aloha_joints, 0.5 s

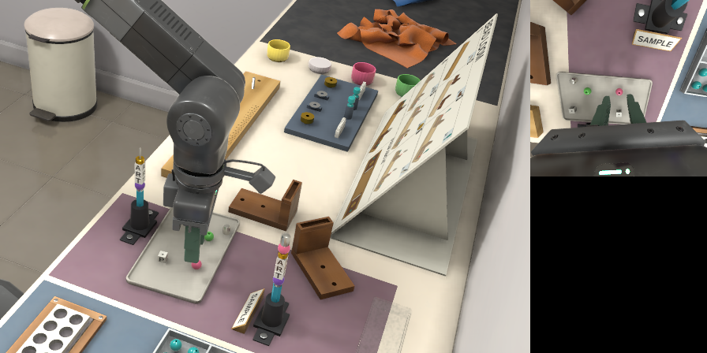R joints 0 50 74 0 56 -9, 631 -65 867, 0 0 -100, 15 -99 0, 29. Torso joints 443. Camera 849 -772 1571, -14 78 -61, 96 26 11
[-0.002, 0.879, 1.289, -0.002, 0.973, -0.150, 0.26, 0.443]

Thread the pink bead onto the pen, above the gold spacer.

[0.000, 0.901, 1.274, -0.003, 0.963, -0.152, 0.26, 0.442]
